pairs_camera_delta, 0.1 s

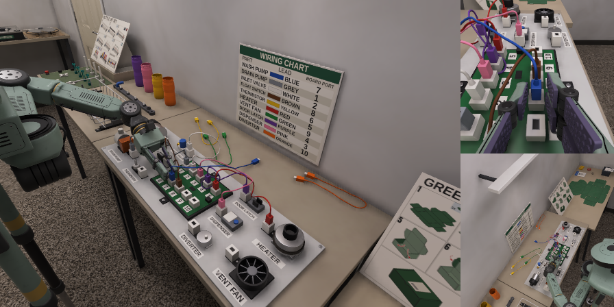R -197 50 840, 58 76 -30, -75 36 -56, 23. Base. Camera 1450, 3 -82 -57

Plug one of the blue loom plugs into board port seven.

position x=-22 y=-39 z=+6 rotation rx=+1.4 ry=+0.3 rz=+0.9 grip=+8 | base forward=+0 left=+0 turn_left=+0.0
